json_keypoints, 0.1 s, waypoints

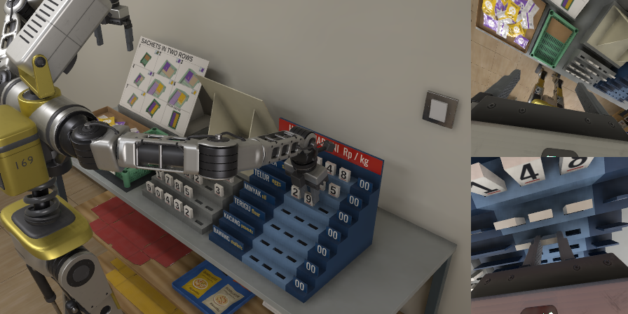R 528 -484 168, 26 0 -97, 1 -100 0, 29. L 403 221 469, 0 0 -100, 30 -95 0, 110. Base. Camera -445 -1208 1043, 59 61 -53, 71 -70 -2
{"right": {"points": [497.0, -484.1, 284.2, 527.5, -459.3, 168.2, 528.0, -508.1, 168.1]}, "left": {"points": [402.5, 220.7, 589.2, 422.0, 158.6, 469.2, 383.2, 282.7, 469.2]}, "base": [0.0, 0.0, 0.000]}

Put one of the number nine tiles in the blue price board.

{"right": {"points": [496.1, -484.1, 283.1, 527.3, -451.9, 167.3, 527.8, -515.7, 167.3]}, "left": {"points": [403.2, 220.1, 589.7, 421.5, 158.1, 469.4, 384.4, 282.7, 469.9]}, "base": [-0.6, 0.0, 0.000]}
